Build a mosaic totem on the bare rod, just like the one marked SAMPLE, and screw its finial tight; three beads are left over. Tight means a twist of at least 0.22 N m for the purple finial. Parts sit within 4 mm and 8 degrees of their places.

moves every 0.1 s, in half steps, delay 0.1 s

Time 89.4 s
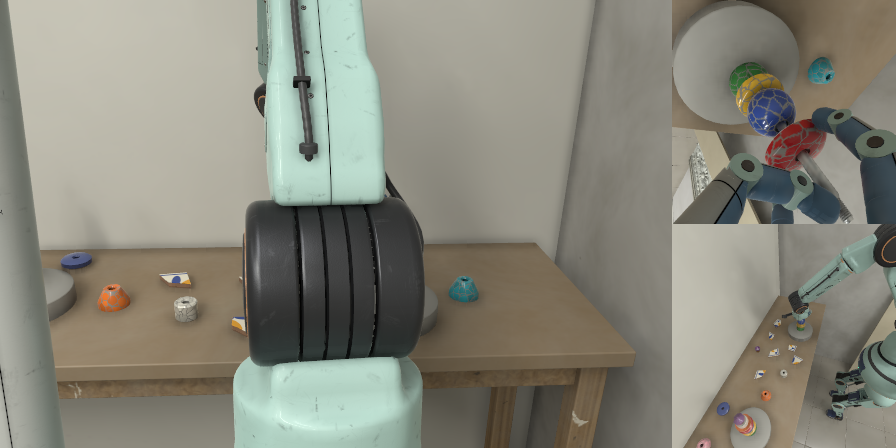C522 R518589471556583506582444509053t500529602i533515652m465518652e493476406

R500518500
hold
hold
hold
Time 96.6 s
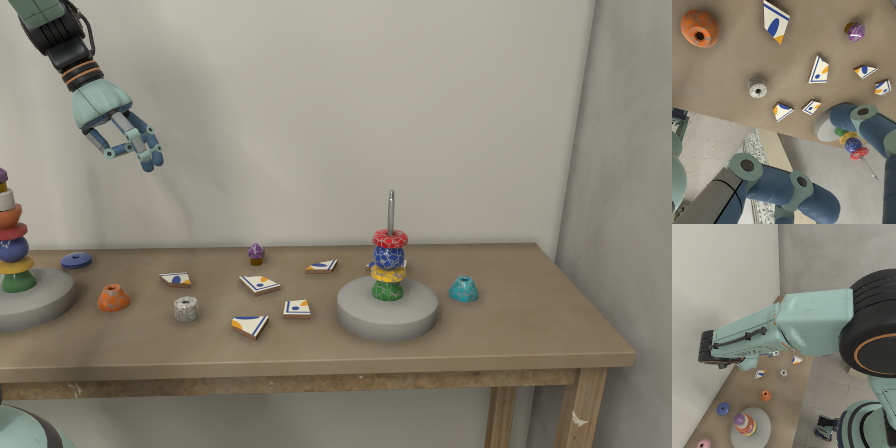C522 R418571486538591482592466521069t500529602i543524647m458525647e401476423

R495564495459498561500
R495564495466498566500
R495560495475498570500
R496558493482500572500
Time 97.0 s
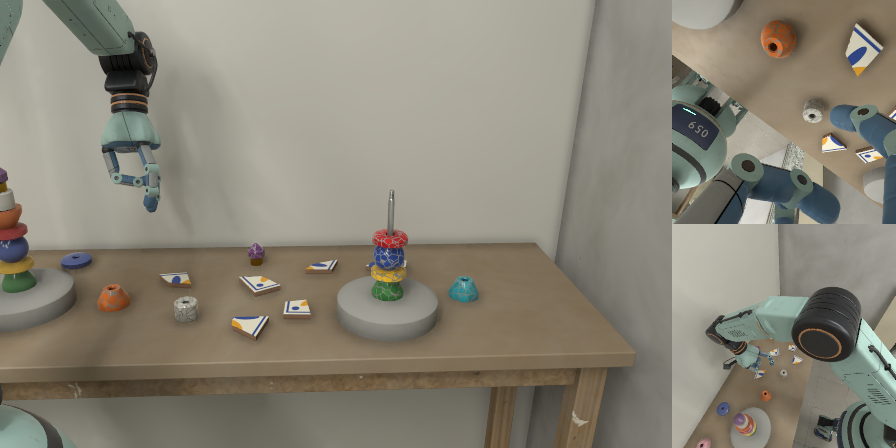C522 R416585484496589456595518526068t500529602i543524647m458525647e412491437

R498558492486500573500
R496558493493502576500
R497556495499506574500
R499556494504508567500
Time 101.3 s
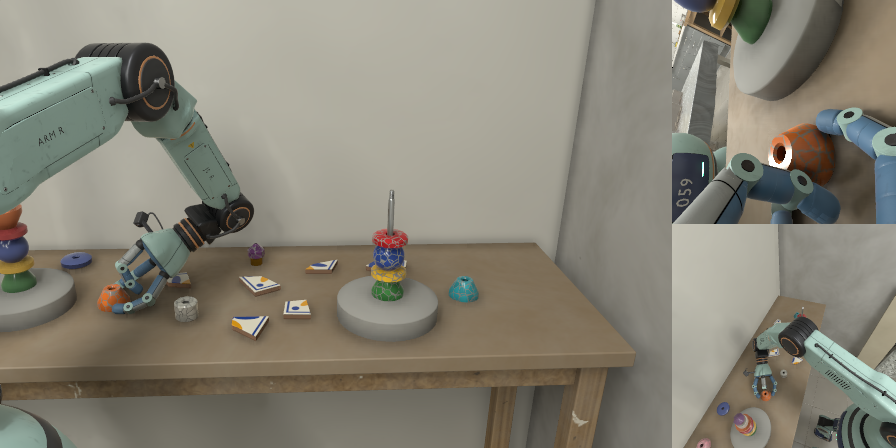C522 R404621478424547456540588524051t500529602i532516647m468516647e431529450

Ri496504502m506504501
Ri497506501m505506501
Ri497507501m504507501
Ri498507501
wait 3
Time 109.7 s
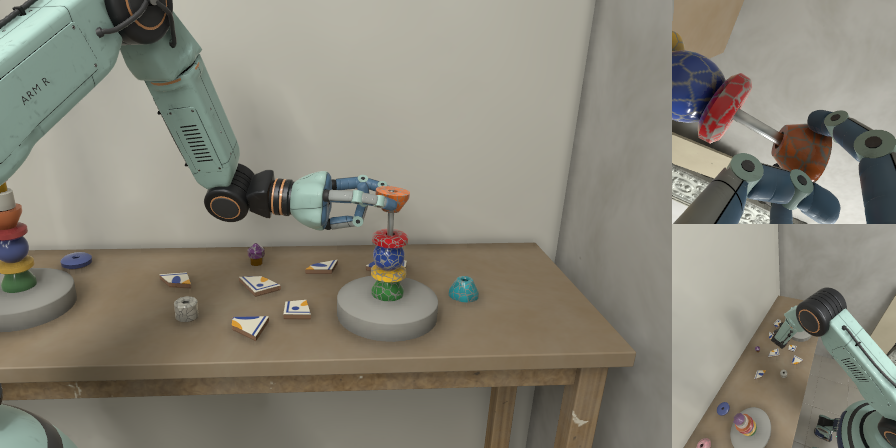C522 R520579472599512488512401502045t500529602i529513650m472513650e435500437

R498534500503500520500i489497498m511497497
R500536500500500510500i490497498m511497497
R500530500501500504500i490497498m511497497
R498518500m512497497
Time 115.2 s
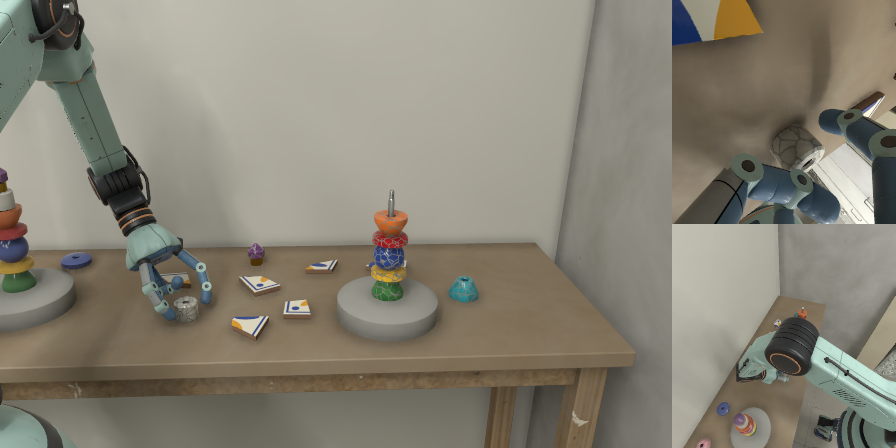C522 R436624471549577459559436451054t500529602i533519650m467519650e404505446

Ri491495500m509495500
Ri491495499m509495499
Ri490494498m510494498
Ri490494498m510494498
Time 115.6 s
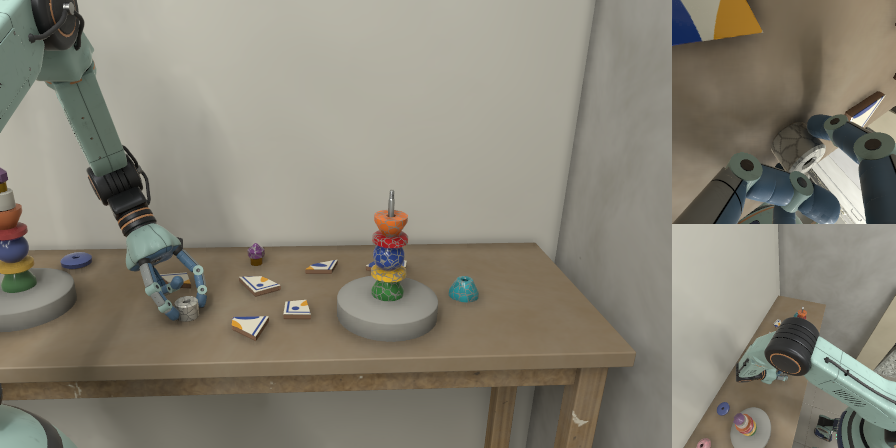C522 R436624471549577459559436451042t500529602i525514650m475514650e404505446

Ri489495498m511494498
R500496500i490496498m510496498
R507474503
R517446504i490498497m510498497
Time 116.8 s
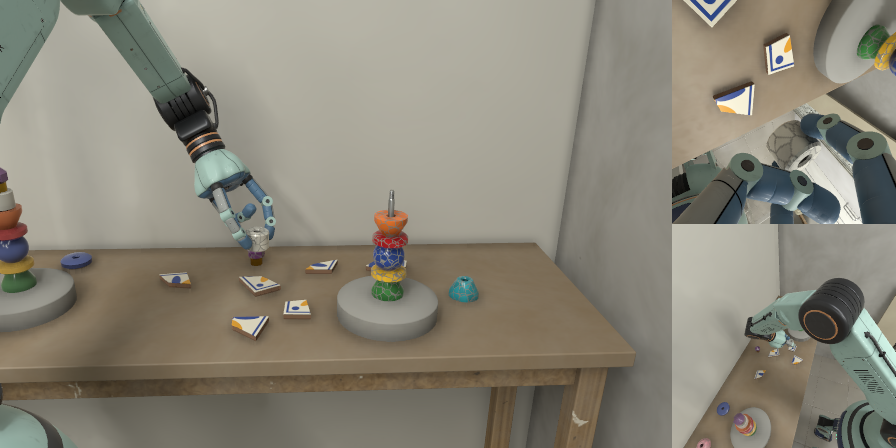C522 R473587472548579462565439454039t500529602i524510650m475511651e422485429

R614414494501492496500
R613416492499490496500
R607422491499490494500
R595434492499492494500
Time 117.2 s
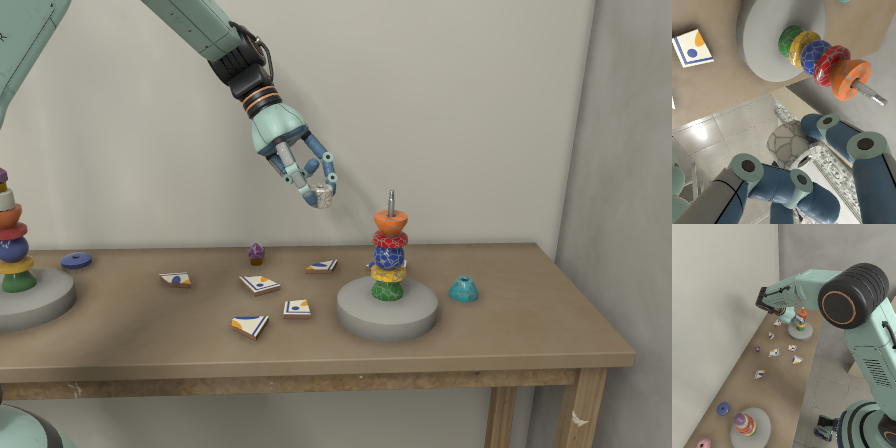C522 R499568471551579466567438458039t500529602i524510650m475511651e430482423

R568458494499494494500
R542480496499494496500
R520494497
hold
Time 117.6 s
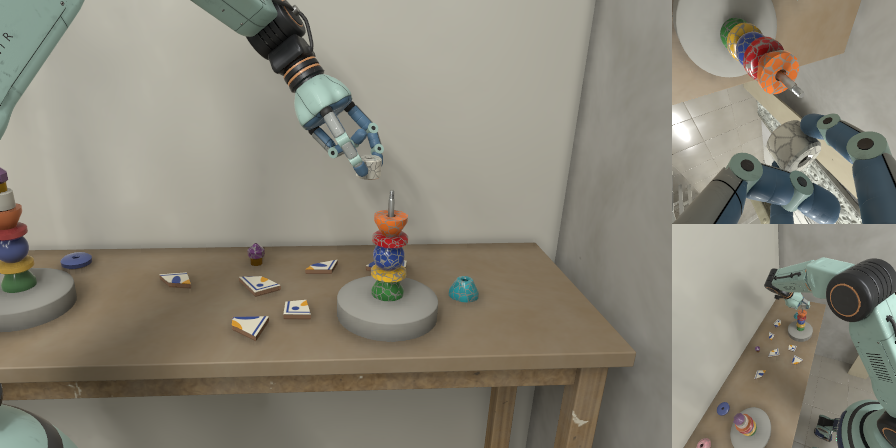C522 R512560469555577468567436461039t500529602i524510650m475511651e434482421

R500500500500500498500
hold
R502502501
R514508509
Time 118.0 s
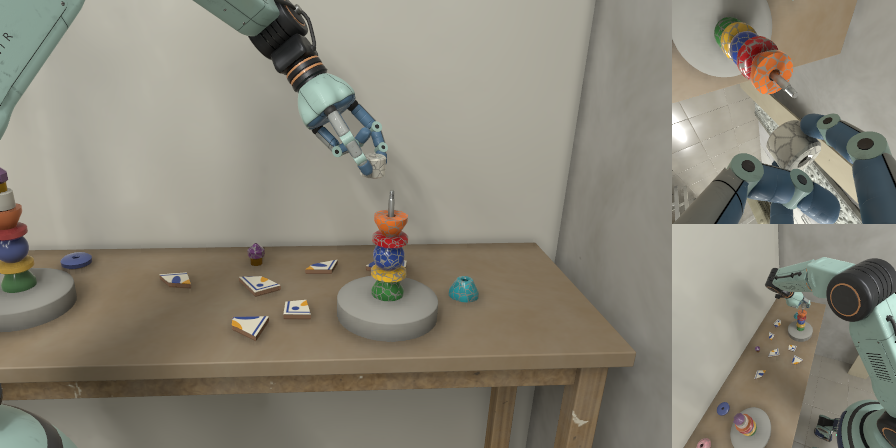C522 R512560469555577467566436462039t500529602i524510650m475511651e434482422

R528512516
R535514518500502502500
R532514515
R519508510
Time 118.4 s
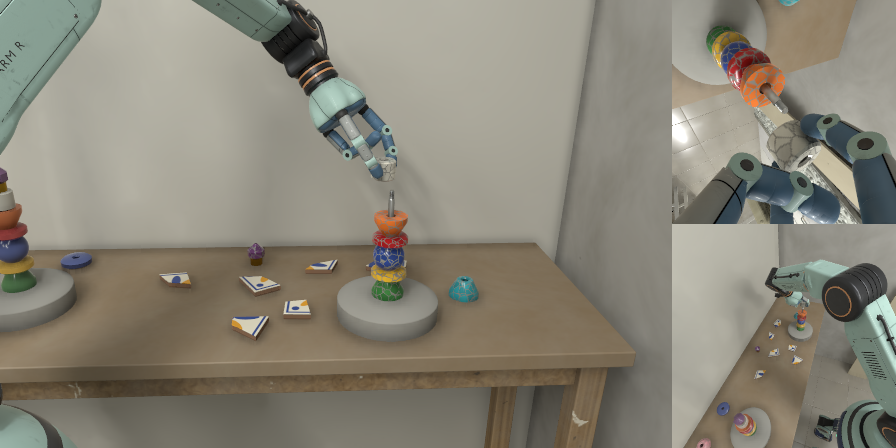C522 R518563473554577467566436461039t500529602i524510650m475511651e439488425

R505502503
hold
hold
R500506502493498497500
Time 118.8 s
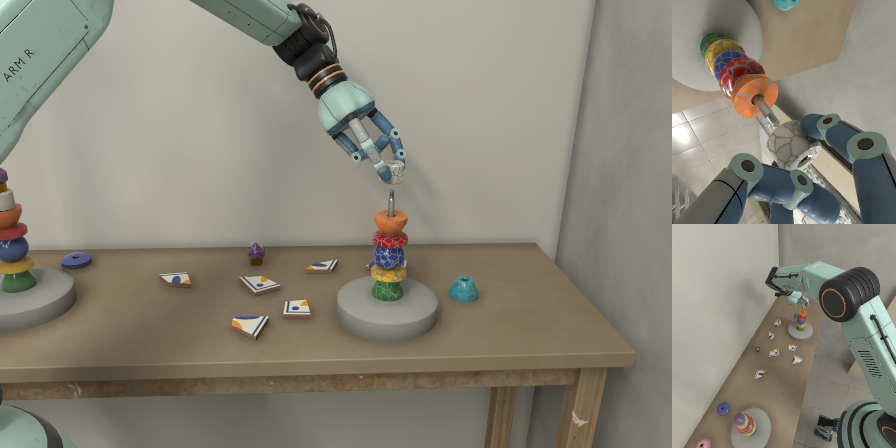C522 R520563473554577467566436461039t500529602i524510650m475511651e439489426

R499512504487498497500
R497516505487500497500
R499520502489500496500
R500526500493500497500
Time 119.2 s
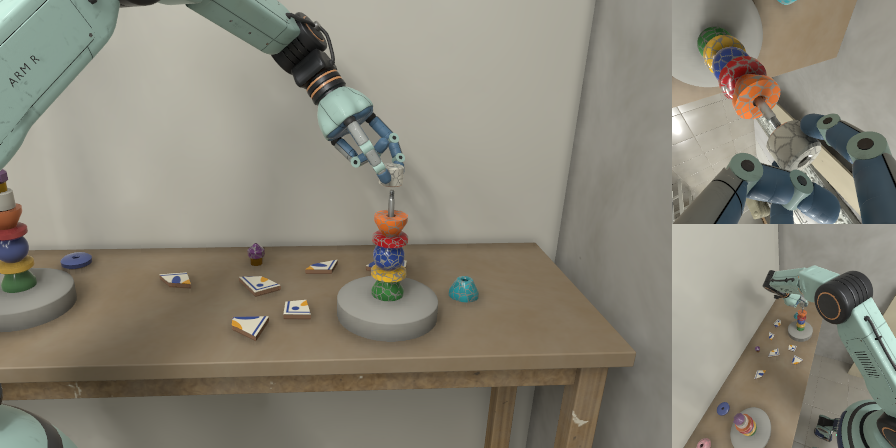C522 R520566474556573461565432467039t500529602i524510650m475511651e440494430

R500534500
R500538500
R500538500
R498530500
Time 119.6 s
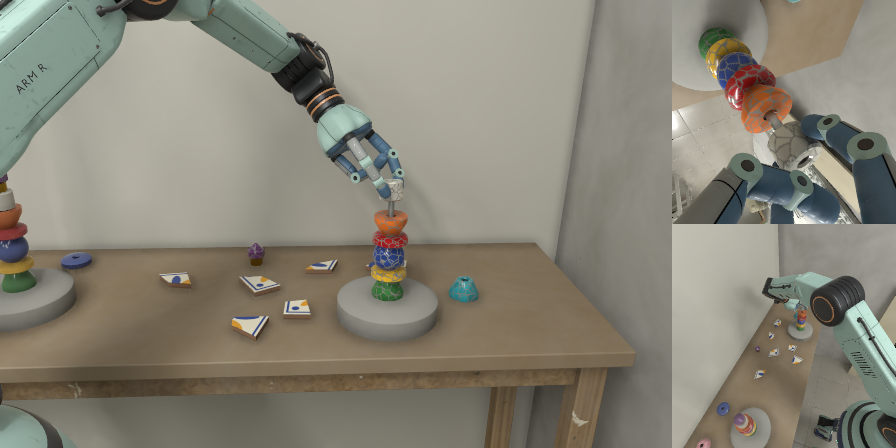C522 R520574474557572460565431468039t500529602i523511650m475512651e441497432

R499520502
R499512502
hold
hold
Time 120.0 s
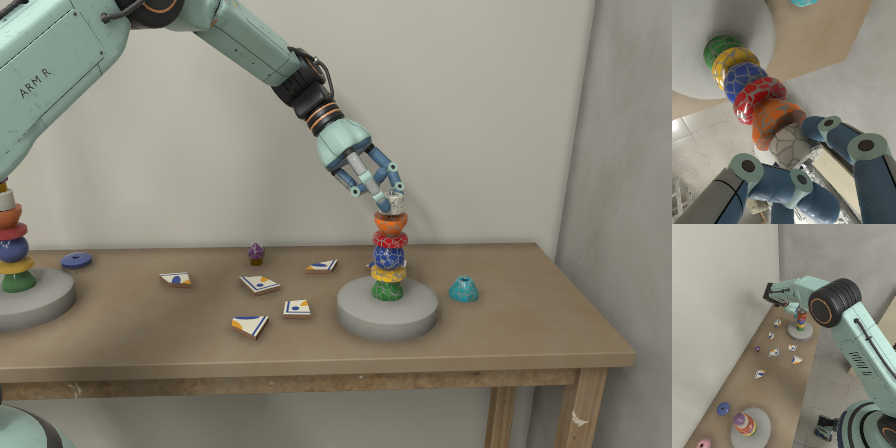C522 R520577474557572460565431468040t500529602i522512650m474513651e441498432

Ri509505500m494504500
Ri508504500m491505500
Ri508504500m491505500
Ri507504499m493504499
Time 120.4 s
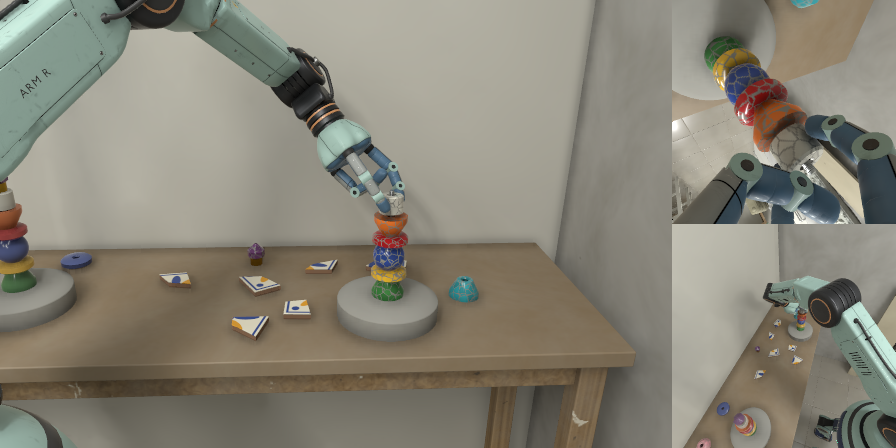C522 R520577474557572460565431468048t500529602i528515650m469516651e441498432

R500500498i504503498m499502498
Rm500501498
Ri500501498m501501498
Rm502500498
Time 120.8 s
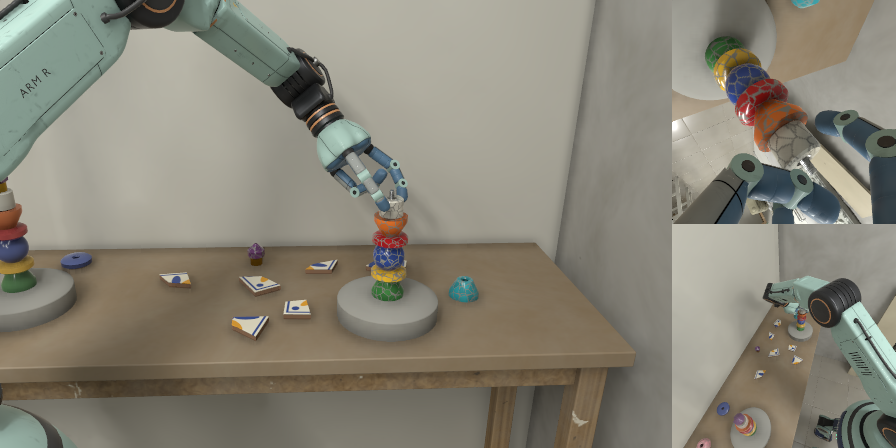C522 R520577474557572460565431468053t500529602i532518647m467519648e441498432

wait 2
Rm500500499
hold
R497498503t500489518i492495500m508495500
R477488518500498502500t500456540i502501500m498501500
R456478533499496504500t500430541i507504500m493504500
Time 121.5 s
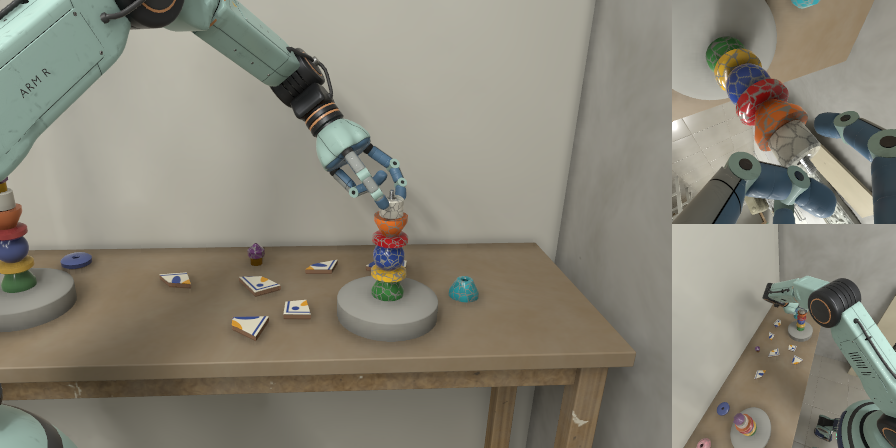C522 R518576475556572460566431468040t500517621i529516647m471517647e440497432

R441482547495486512500i509506499
R435494554489474523500t500470507
R435514556486458536500t500488501
R439532555484446545500
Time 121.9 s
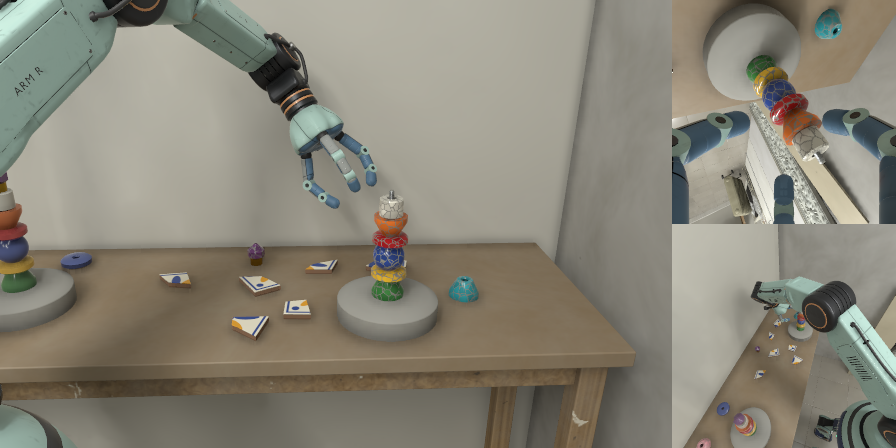C522 R504576487551579466581442488068t500460647i537522646m462522647e435498435

R441540553484440547500i501500500
R441542555486436546500
R439544555490432545500
R439544554494430543500
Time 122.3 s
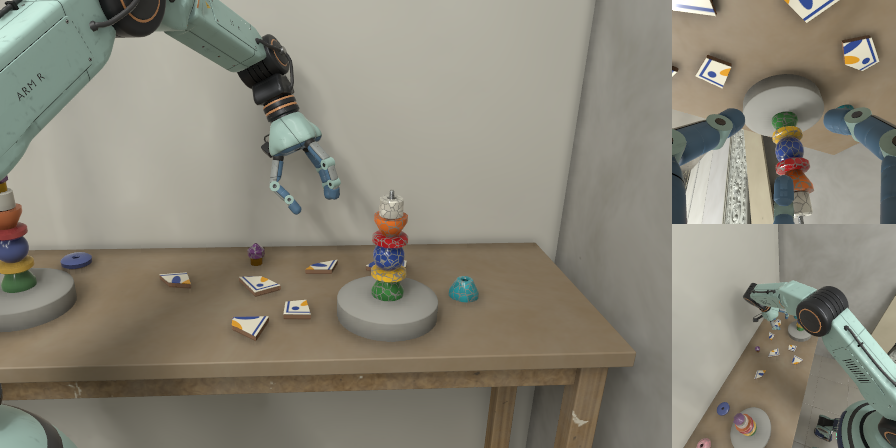C522 R490585499536591477590474536072t500457647i538522646m462522647e434502438

R438544552495428540500
R436544550497428540500
R436546550500426537500
R438546550506426534500
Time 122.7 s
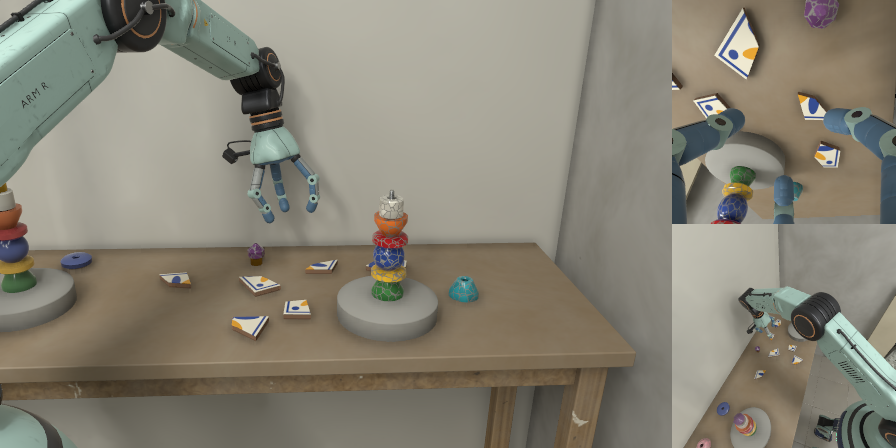C522 R475595511517598489560498580072t500457647i538522646m462522647e433507442

R441548545507432529500
R447550537508440525500
R463548525508458519500
R481538515507476511500
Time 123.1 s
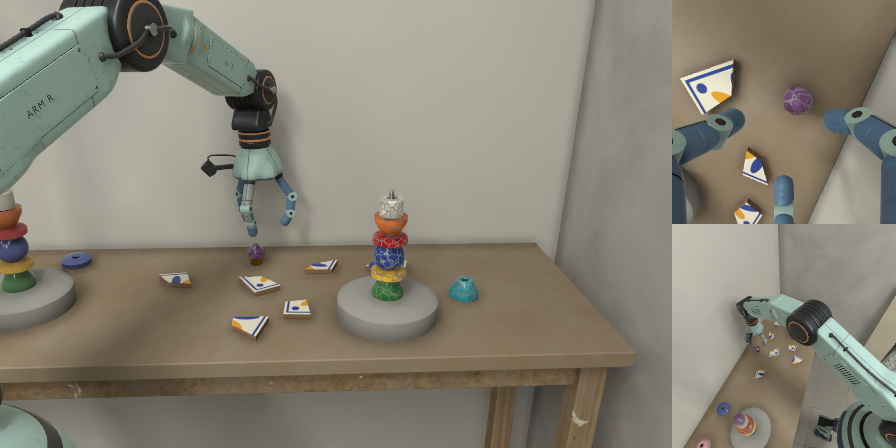C522 R463605520502600499521501598072t500457647i538522646m462522647e432513445

R491524506
hold
R500500500500500500500
R502500500
R502504500t500506500i495497500m505497500
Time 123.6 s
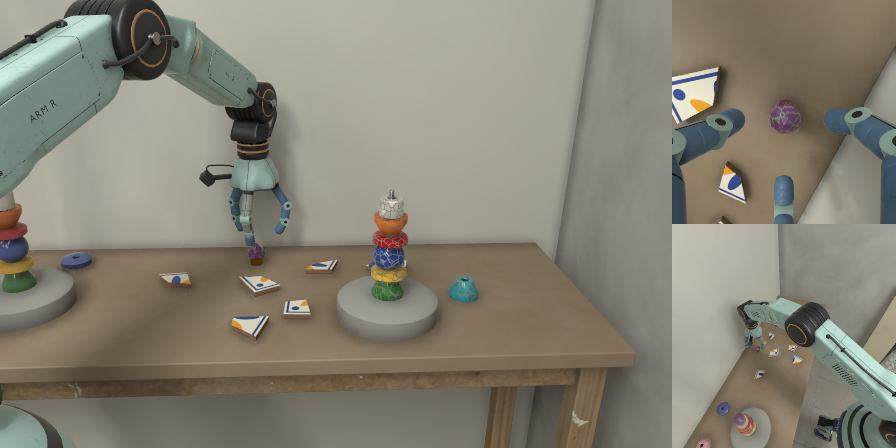C522 R462608520500600500516500599072t500457647i538522646m462522647e433514445

R498516499t500513500i490494500m511494500
R494530499i490494500
R494542501t500504499i496498499m504498499
R496542501t500510497i487492496m513492496
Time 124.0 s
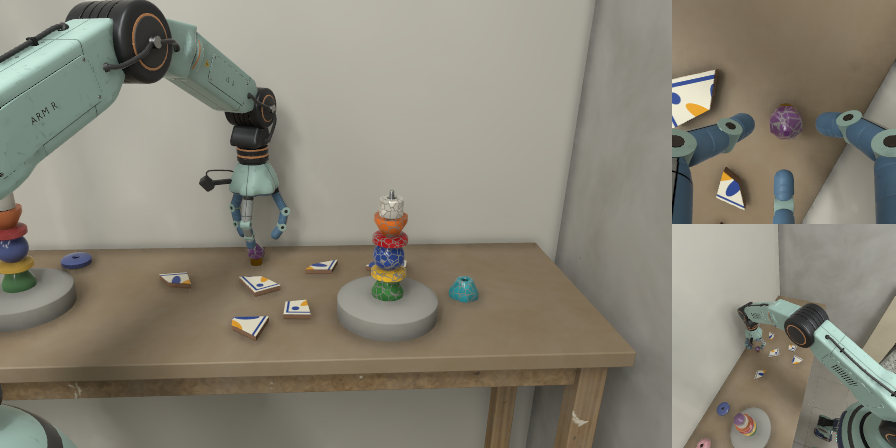C522 R461613520500600500516500599051t500468647i529517646m471517647e433517446

R498534499t500504499i497498499m504498499
R498522499t500511497i489494497m512493496
Rt500496501i503502502m497502502
hold
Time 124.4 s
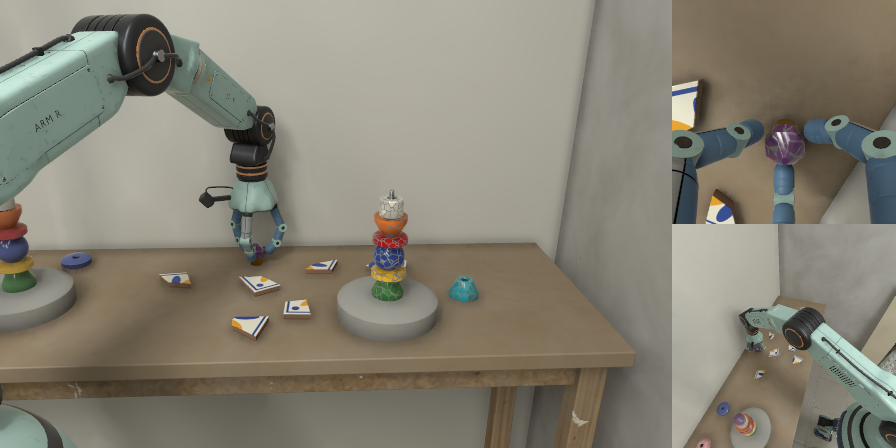C522 R461619520500600500516500599033t500476645i522512644m479512644e433520447

R500500500t500494502i506503503m493504503
Ri503502501m497502501
Rt500504500i496498500m504498500
hold
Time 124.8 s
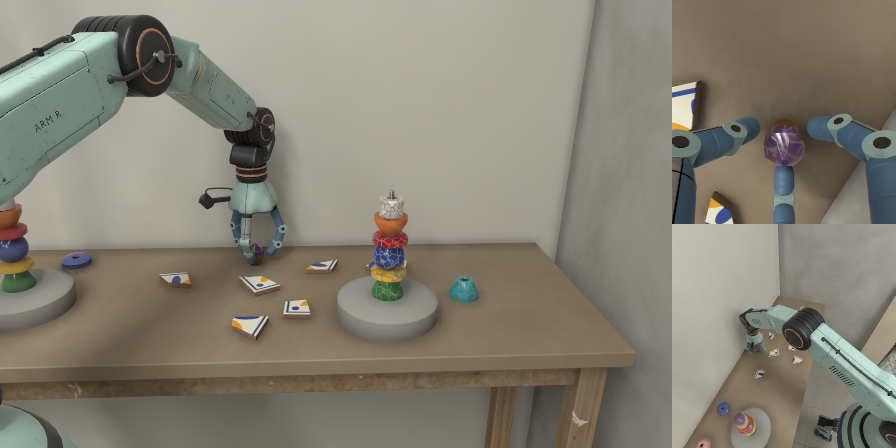C522 R461619520500600500516500599045t500470646i527515647m473515647e433520447

Rt500504500m505497500
Rt500504500i496498500m505497500
Rt500504500i496498500m504497500
Rt500504500i496498500m505497499
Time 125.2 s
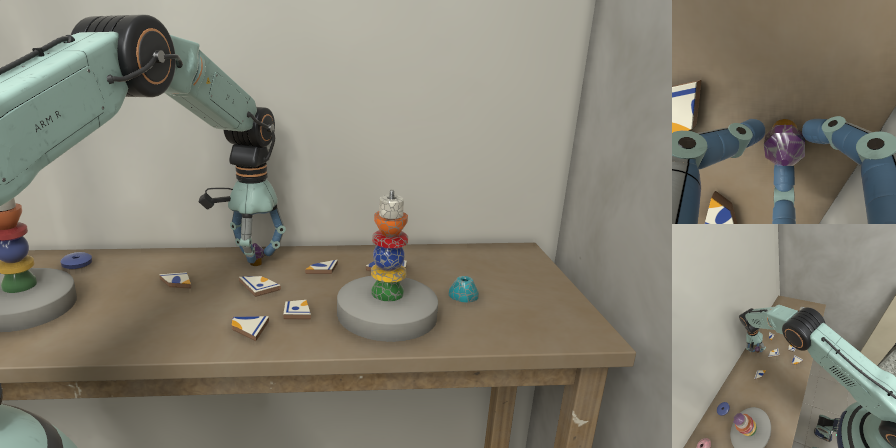C522 R461619520500600500516500599033t500475646i521513646m479512647e433520447

Rt500502500i501500500m500500499
Rt500504499i494496498m507496497
Rt500509496i488493494m513492494
Rt500512494i482490491m518490491
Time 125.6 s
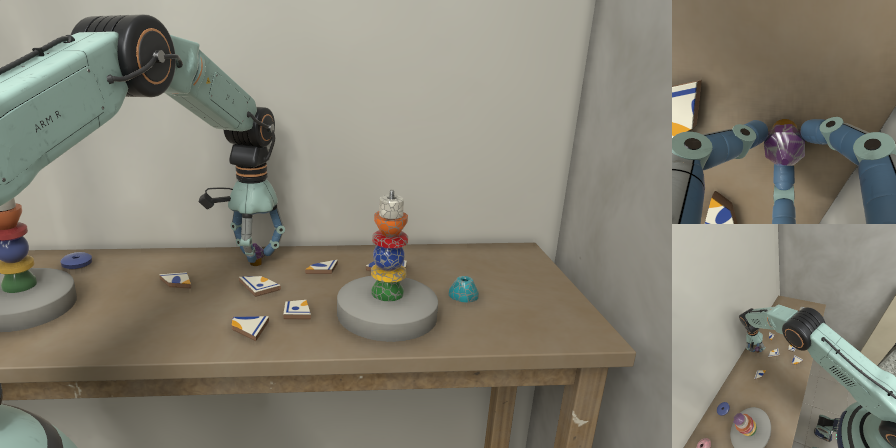C522 R461619520500600500516500599030t500477646i520511647m481511646e433520447

hold
Ri484491492
hold
hold
R506470499500498500500m516491492
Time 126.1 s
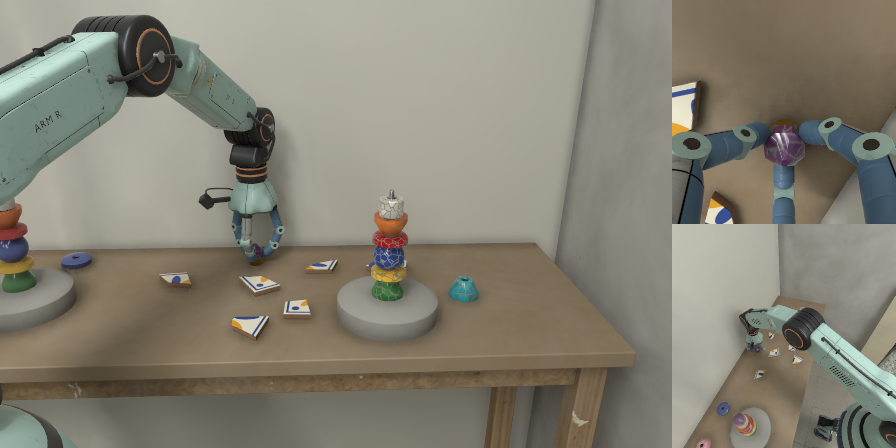C522 R461620520500600500516500599028t500478646i520511646m481511646e433520447

R515436494500494500500
R535408483500484500500
R557398470500476500500
R577394459500468500500
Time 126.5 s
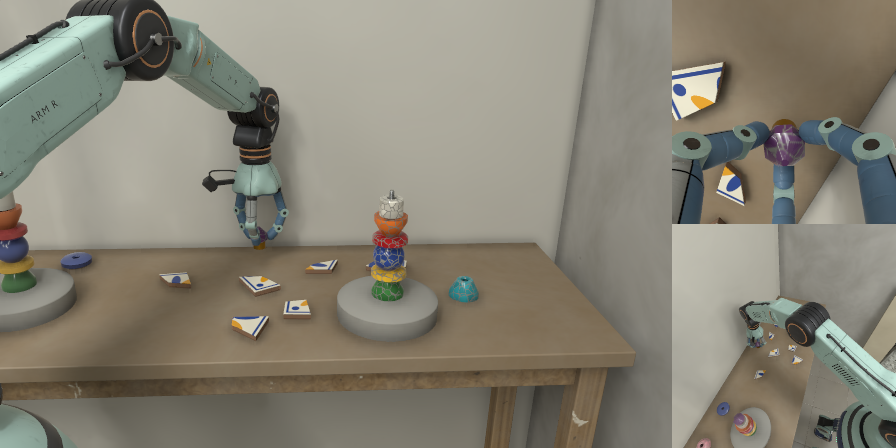C522 R466604518500600500507500600028t500478646i520511646m481511646e435509442

R589394450498462500500
R596398444498460500500
R599404440500458500500
R600412435500456500500
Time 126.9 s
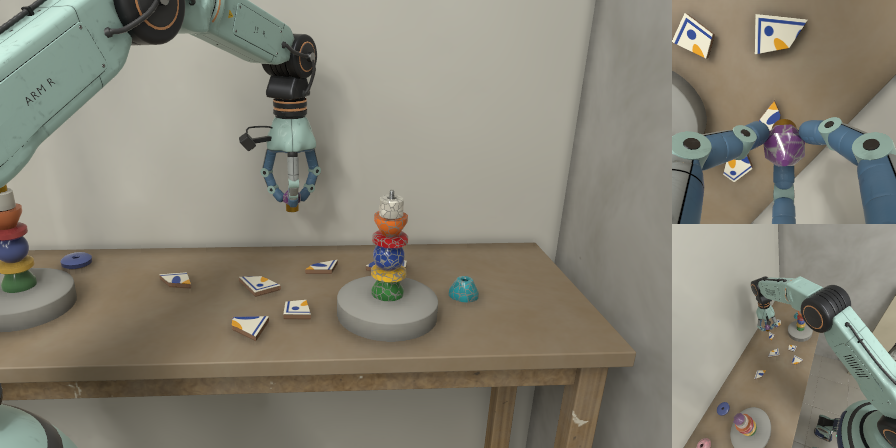C522 R486582506500600500479500598028t500478645i520511646m481511646e443500433

R603416430500456500500
R604426426498454500500
R605438422498450500500
R602452418498450500500
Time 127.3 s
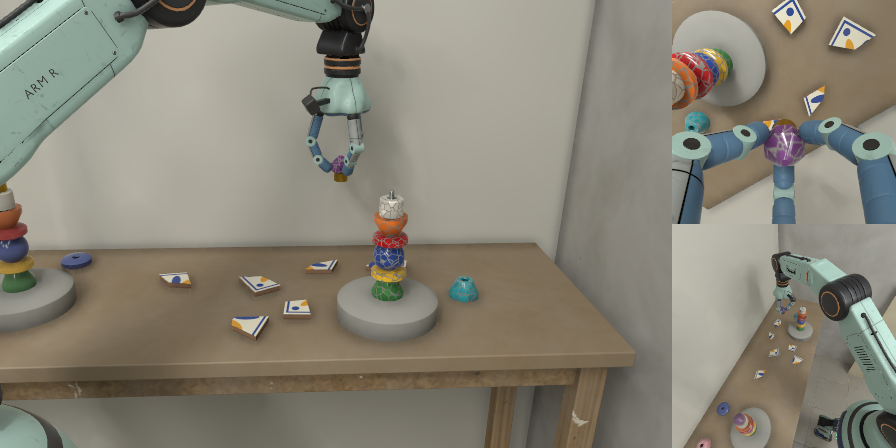C522 R509564490500600501446499584028t500478645i520511646m481511646e454498424

R591464423500456500500
R565482444500466500500
R541498464498478499500
R519504483498490499500
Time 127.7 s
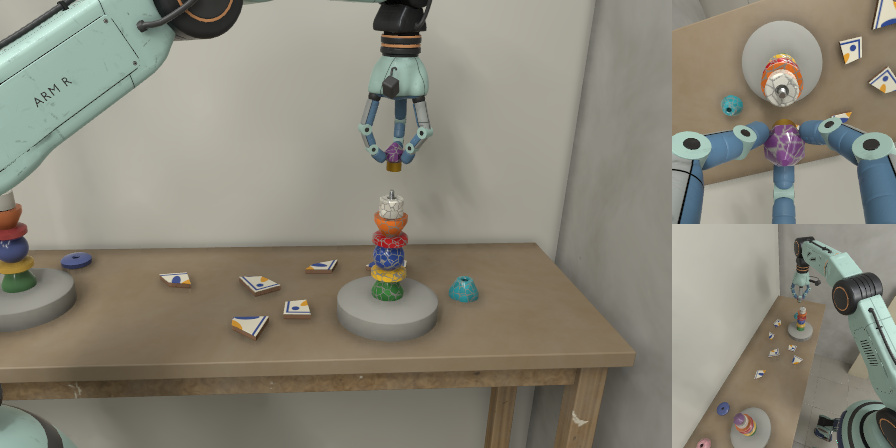C522 R526558476499600500424499564028t500478645i520511646m481511646e462501418

R505502495i483492492
hold
hold
R493504496
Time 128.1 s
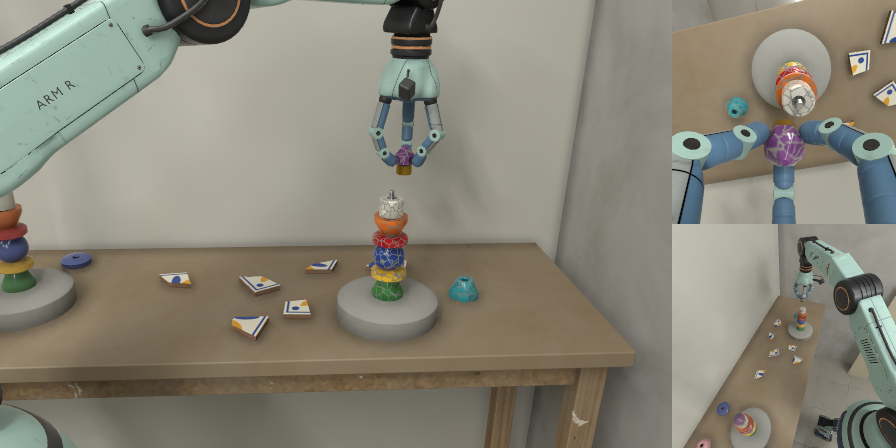C522 R528558474500600500422500562028t500478645i519512646m481511646e462501418

R483510490
R478514487
R480516486501500498500
R488514491
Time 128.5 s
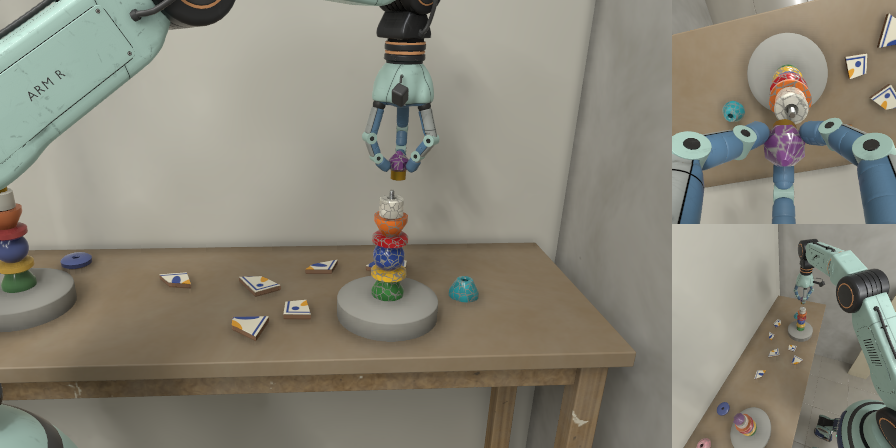C522 R524561472500600500422500562028t500478645i519512646m481511646e458493416

R495510495
hold
R500502500
hold
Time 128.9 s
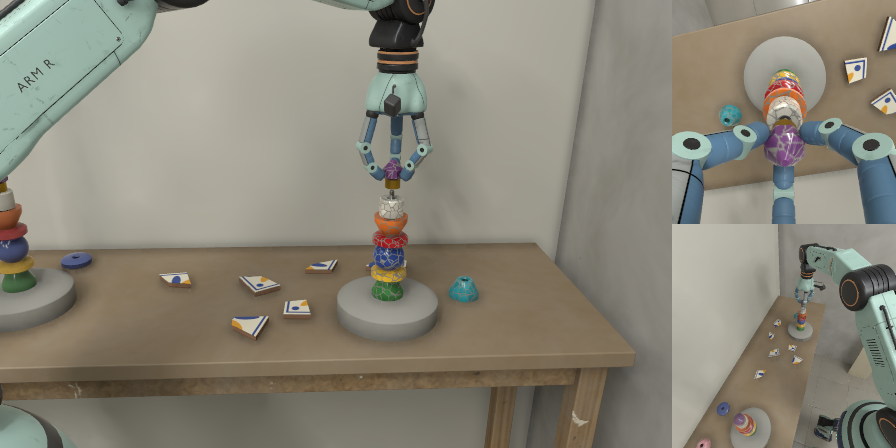C522 R523563471501600500422500562028t500478645i519512646m481511646e457492415

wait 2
R500502500
R500508500
R500510500
R500510500
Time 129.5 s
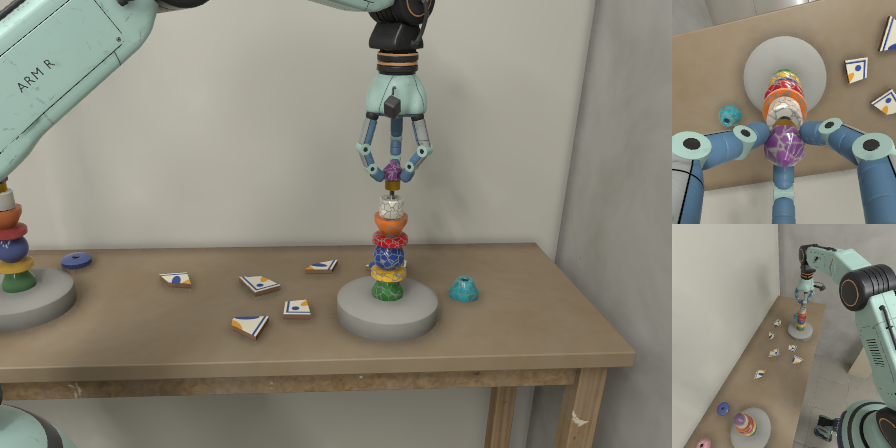C522 R523564471501600500422500563028t500478645i519512646m481511646e457492415

R500510500t500511496m517492493
R500510500
R500510500
R500508500
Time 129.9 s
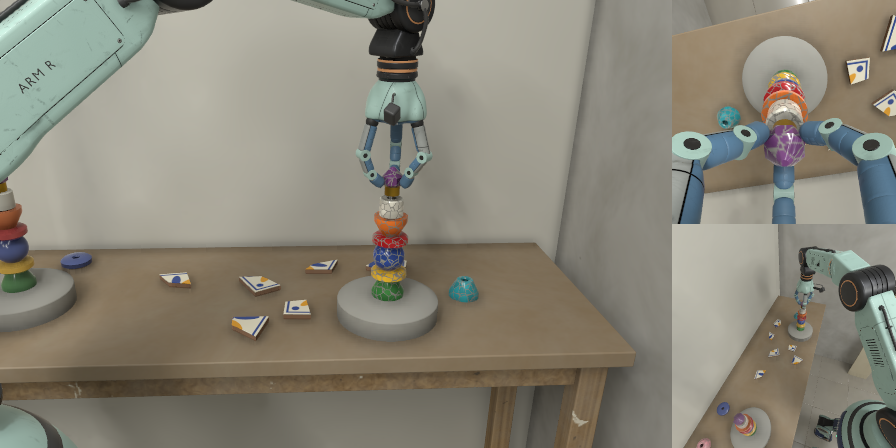C522 R523566471501600500422500562028t500478646i519512646m481511647e457493416

hold
R500500500
hold
hold
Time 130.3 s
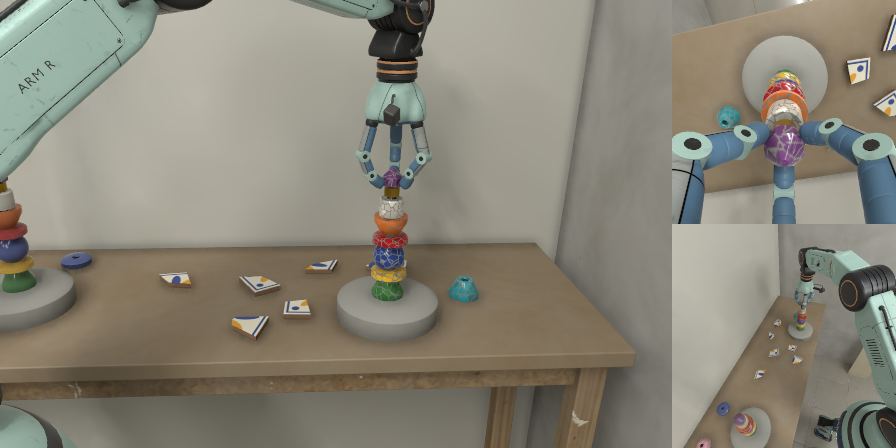C522 R523566471501600500422500563028t500478646i519512646m481511647e457493416

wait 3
R502502500500502500500
R502502500500522500500t500510496i485492492m516493492
R500500500500546500500t500509496i486492493m515493493
R500502500500572502500i486493493m514493493
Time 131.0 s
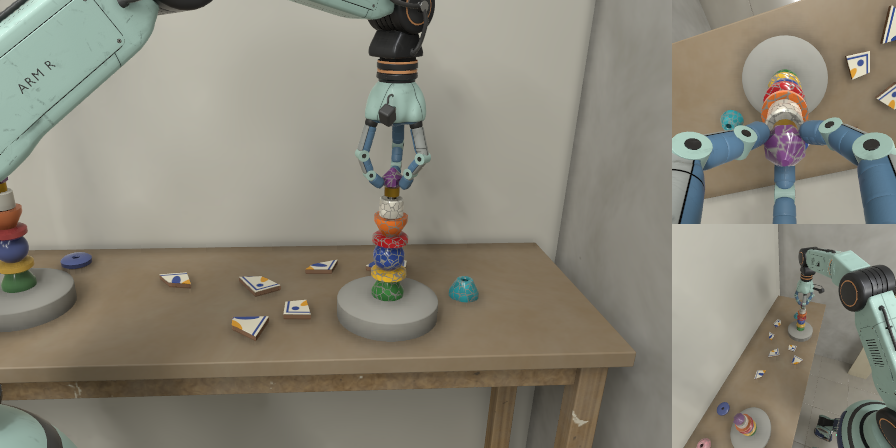C522 R523566471501600500434500575028t500478646i520511646m482512647e457493416

R500502500500592502500t500508497
R500500498500600500500i486494494m513493494
R500502500500600500500i486495494m512493494
R500502500500600500500m512492494
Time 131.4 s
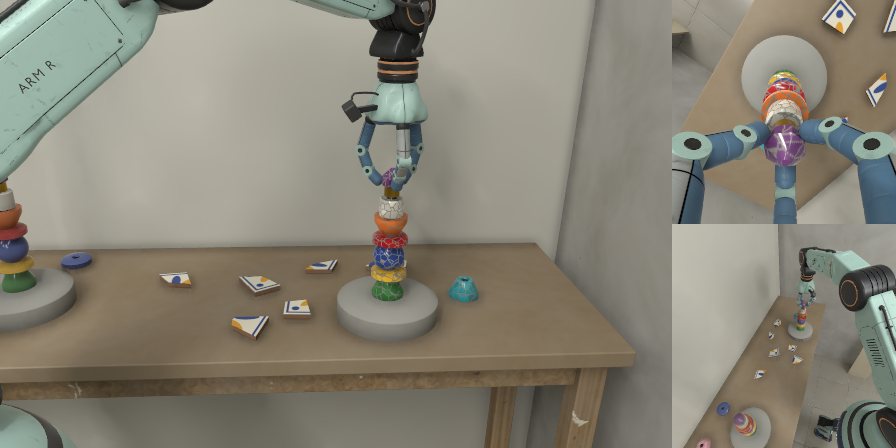C522 R523566471500600501501499600029t500478646i520511646m482512646e457493416

R500500500500602500500t500508497
R500502500500604500500
R500502500500602500500
R500500500502602500500
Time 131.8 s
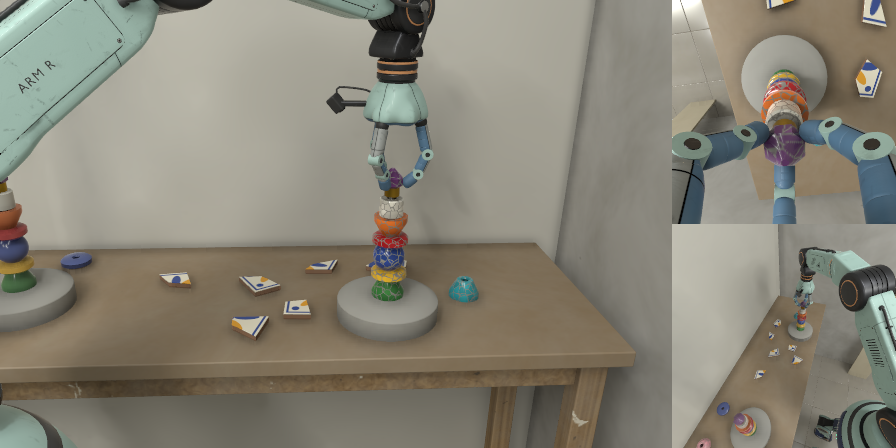C522 R523566471501600500571499570029t500478646i520511646m482511646e457493416

R500502502502604500500
R500502502500602500500
R500500502500602500500
R500502502500602500500
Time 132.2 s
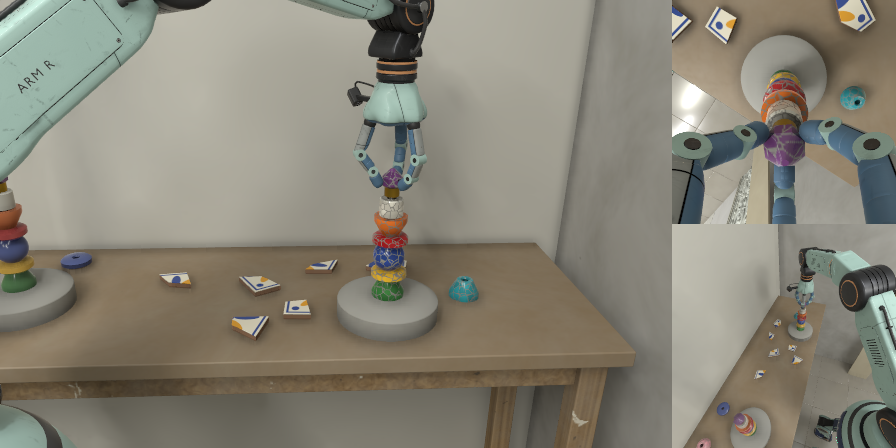C522 R523566471501600500600499500029t500478646i520511646m481511646e457493416

R502502501502602500500
R502502501502602500500
R502502501500602500500
R502502501500602500500
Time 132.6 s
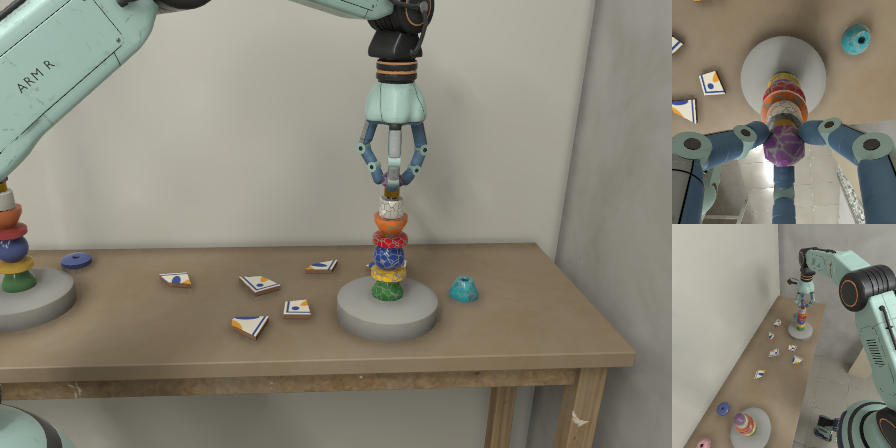C522 R523566471501600500571500429029t500478646i520511646m481511646e457493416

R502500500500602498500
R502500500500602498500
R502502500500602500500
R502502500500602500500
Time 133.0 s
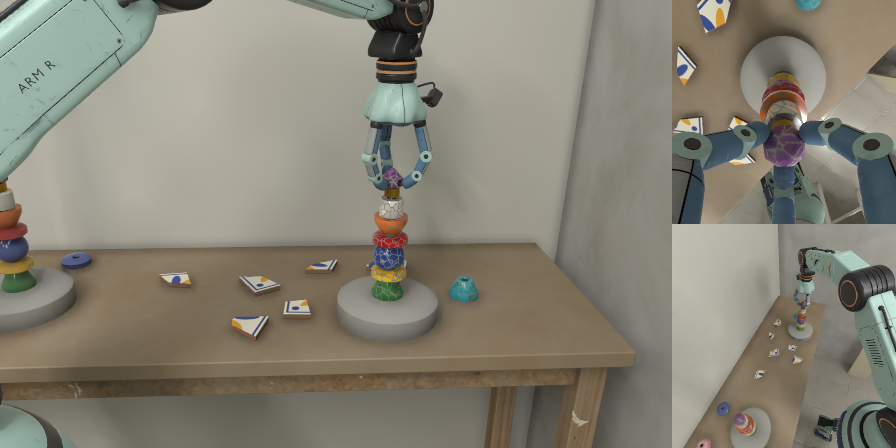C522 R523566471501600500500500400029t500478646i519511646m481511646e457493416

R502502500500598498500
R502502500500586498500
R502500500500570500500
R502500500500538500500
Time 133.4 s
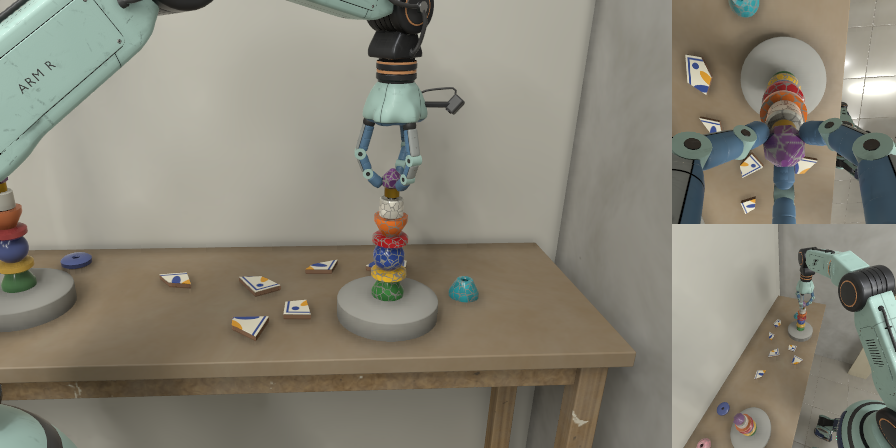C522 R523566471501600500440500420029t500478646i519511646m481511647e457493416

R502502500500512500500
R502500500500502500500
hold
R502502500t500506498i490496496m510495496
R502502500500496500500t500502499i497499499m503498499
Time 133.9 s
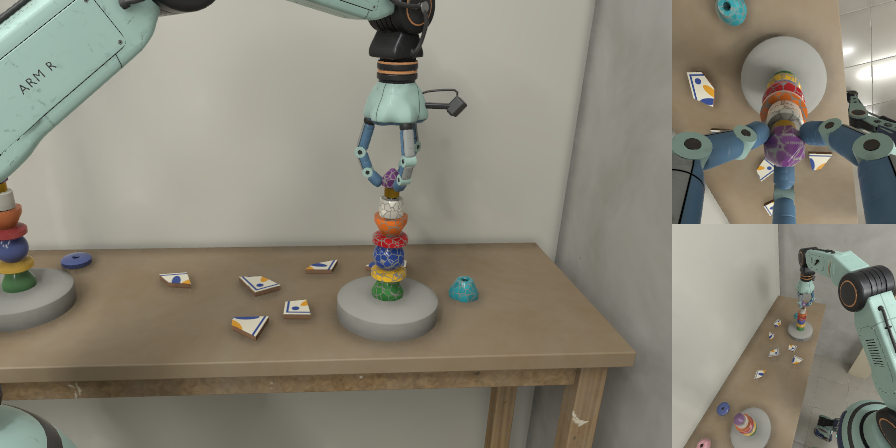C522 R523566471500600500435500424029t500478646i519512646m481511647e457493416

R502502500500490500500t500499500i501500500m499500500
R500502500500472500500t500497500i503501500m498501500
R500502500500452500500t500495500i505502500m496503500
R500500500500428500500t500494500i506502500m495504499
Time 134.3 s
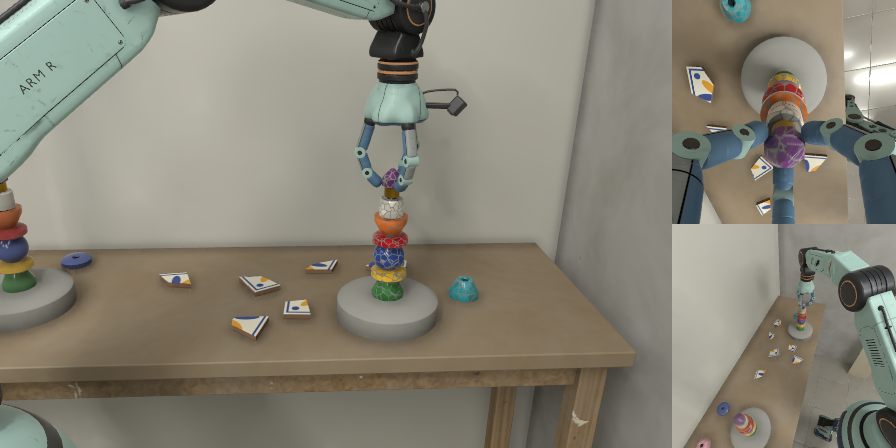C522 R523566471500600500447500415033t500476646i521513646m478512647e457493416

R500500500500408500500i504502500
R500500500500400500500m498501500
R500500500500400500500
R500500500500398500500
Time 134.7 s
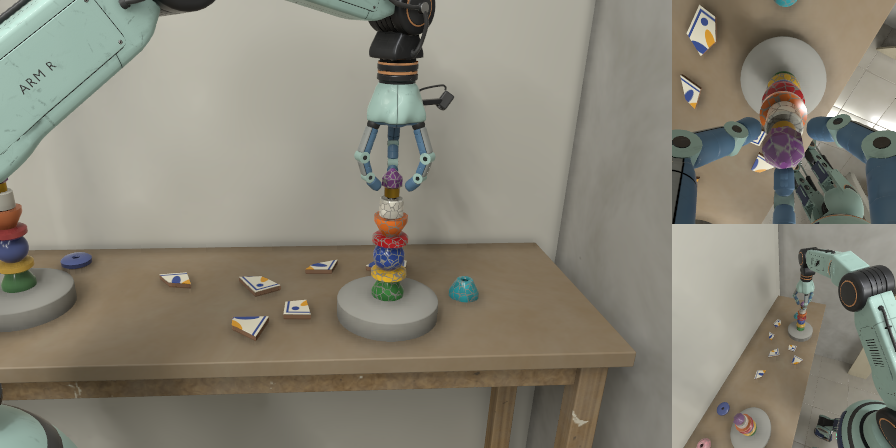C522 R523566471501600500514500401044t500471646i526515646m474515646e457493416

R500500498500398500500
R500500500500398500500
R500498500500398500500
R500500500500400500500t500500501
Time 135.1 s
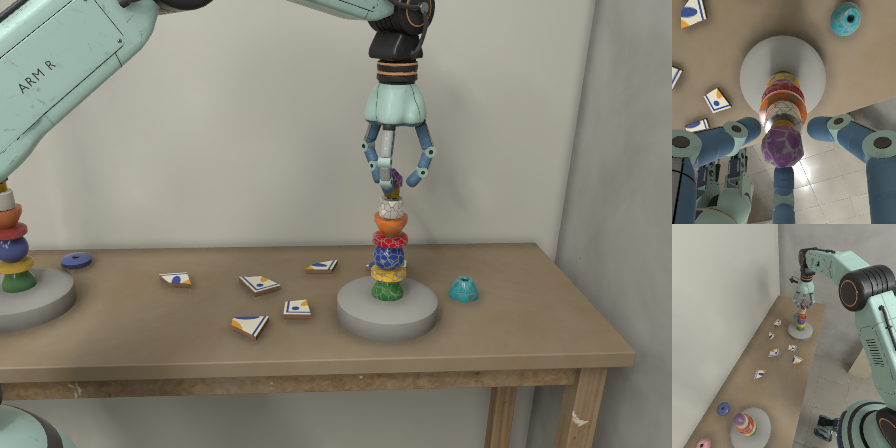C522 R523566471501600500580500440043t500471646i526515646m474515647e457493416

R500500500500400500500
R500500500498398500500
R500500500498398500500
R500500500500398502500
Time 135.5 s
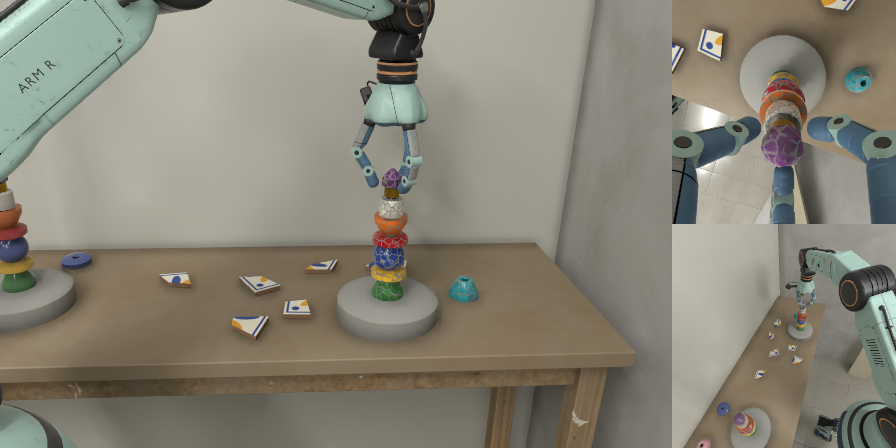C522 R523566471501600500599499513043t500470647i526515646m474515647e457493416

R500500500500400502500
R500500500500400500500
R500500500500400500500
R500500500498398500500
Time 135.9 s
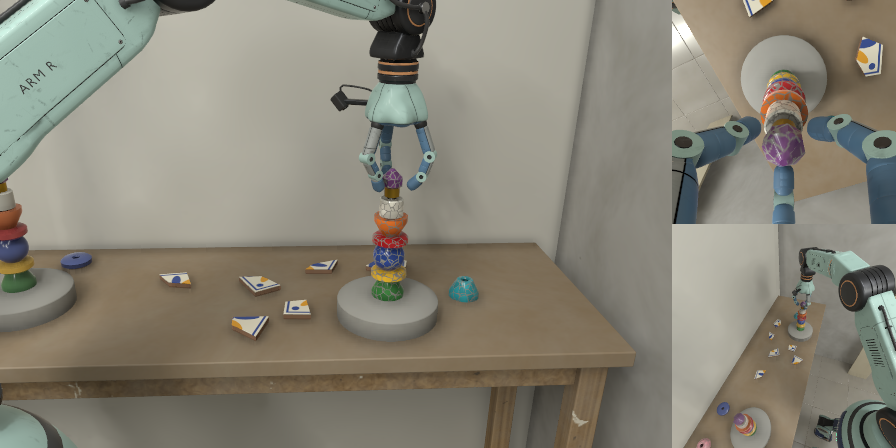C522 R523566471500600501562499578043t500470647i526515646m474515647e457493416

R500500500498398500500
R500500500500398500500
R500500500500398500500
R500500500500400500500
